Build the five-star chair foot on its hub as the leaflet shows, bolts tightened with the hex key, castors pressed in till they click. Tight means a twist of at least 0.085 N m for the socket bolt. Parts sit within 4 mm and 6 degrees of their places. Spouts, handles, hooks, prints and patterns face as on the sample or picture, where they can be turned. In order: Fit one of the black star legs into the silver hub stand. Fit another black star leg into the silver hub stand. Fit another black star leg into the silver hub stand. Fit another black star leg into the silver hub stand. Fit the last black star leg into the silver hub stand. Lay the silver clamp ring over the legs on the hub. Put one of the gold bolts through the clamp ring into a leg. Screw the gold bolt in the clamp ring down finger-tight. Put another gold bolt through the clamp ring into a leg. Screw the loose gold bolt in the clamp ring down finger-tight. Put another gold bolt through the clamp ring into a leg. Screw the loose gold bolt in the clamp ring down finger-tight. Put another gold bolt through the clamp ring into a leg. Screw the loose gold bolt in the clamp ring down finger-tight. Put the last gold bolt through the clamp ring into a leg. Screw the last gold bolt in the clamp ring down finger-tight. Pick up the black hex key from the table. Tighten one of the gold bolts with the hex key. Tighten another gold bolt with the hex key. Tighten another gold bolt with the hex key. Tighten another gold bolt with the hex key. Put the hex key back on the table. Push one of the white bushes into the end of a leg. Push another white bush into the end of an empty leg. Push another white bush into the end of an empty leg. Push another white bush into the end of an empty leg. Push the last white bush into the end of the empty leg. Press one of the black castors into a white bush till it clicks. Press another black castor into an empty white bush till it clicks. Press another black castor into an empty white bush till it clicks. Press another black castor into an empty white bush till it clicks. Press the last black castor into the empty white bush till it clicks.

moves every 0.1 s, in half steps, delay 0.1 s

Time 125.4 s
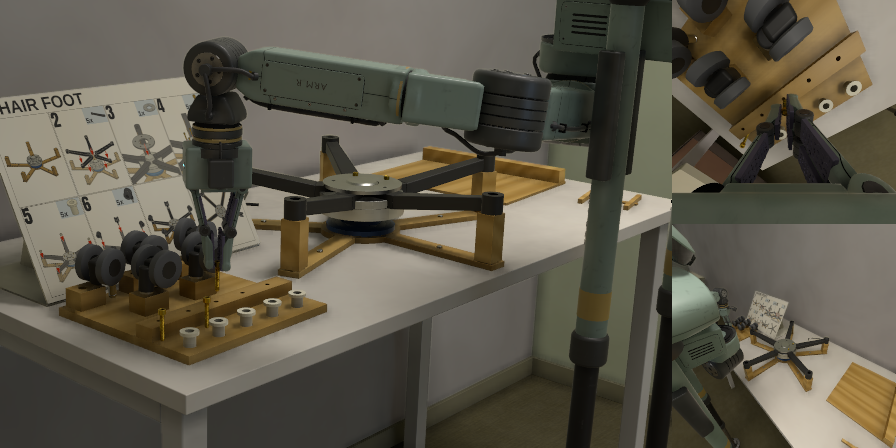C516 R467604593499600500598501521006e556552577

R535432602499510498500
R537438608499510498500
R536444612500508500500
R539448616502508499500
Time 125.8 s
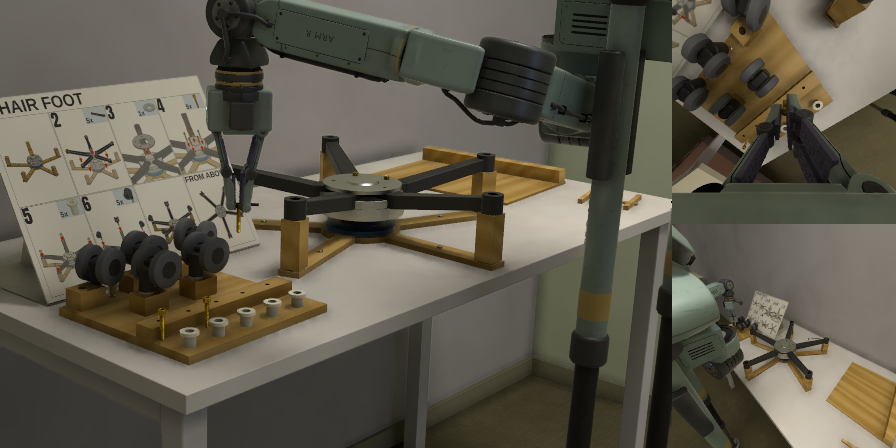C516 R473591611499600500599501515006e556546578

R539458618502510499500
R539466624501510498500
R539476624501508498500
R540480628502510499500
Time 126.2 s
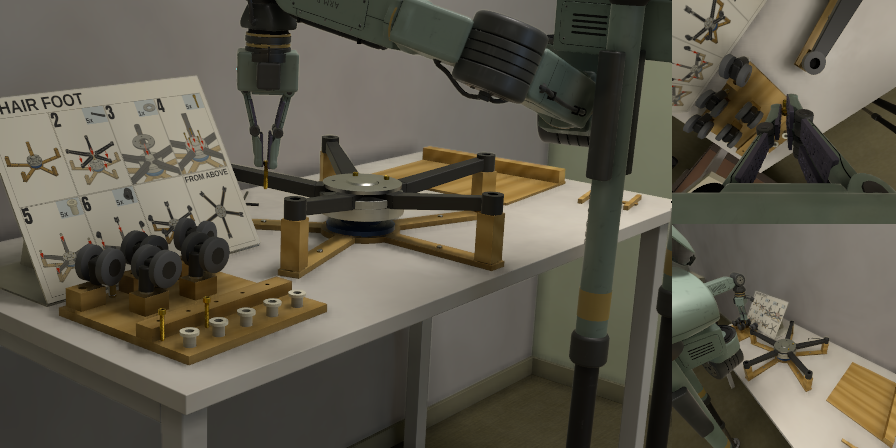C516 R481582635499600500600501509006e552540583

R541488623502510499500
R542492627502510499500
R541502623502508499500
R542510625502508499500
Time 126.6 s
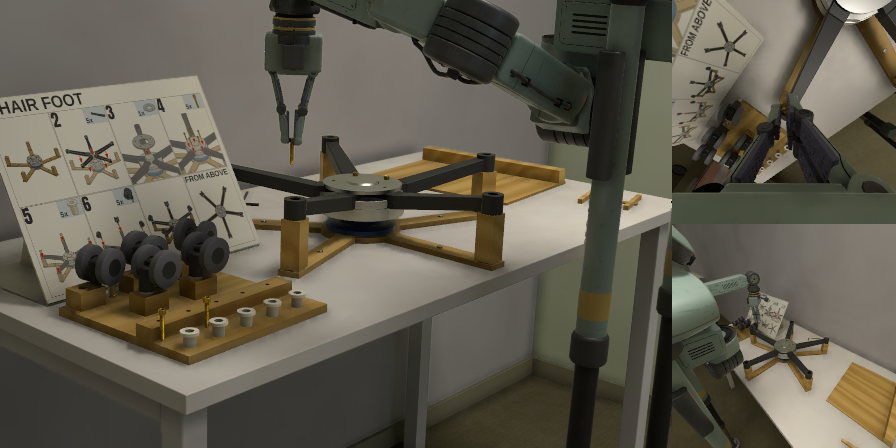C516 R490579661499600500600501502006e544535591

R539522624502510499500
R539532622500510500500
R537538616502508499500e438508573
R538542612502508499500e432534573
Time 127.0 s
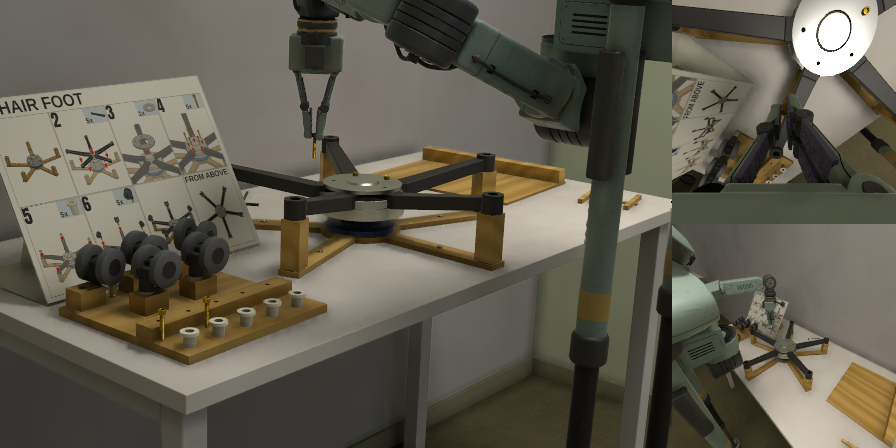C516 R498583686499600500600501496006e533532603

R530540591502508499500e444536563
R523538568502506499500
R514532540
R505528517
